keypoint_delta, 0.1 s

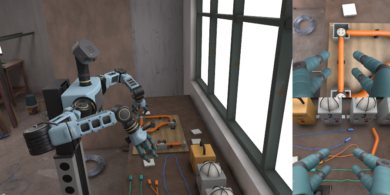R -13 572 853, 49 87 1, 2 0 -100, 42, tips 19 -29 131, 19 29 131, -19 29 131, -19 -28 131. L -84 691 1571, 0 85 52, 100 0 0, 42, tips 19 29 131, 19 -29 131, -19 -28 131, -19 29 131. Base. Camera 832, -2 35 94, 100 6 0

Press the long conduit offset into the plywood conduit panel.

R500522500499499504499499495t500500500i500500500m500499499r500500500 L500521500505501501496501501t500500500i500500500m500500500r500500500 B500500500
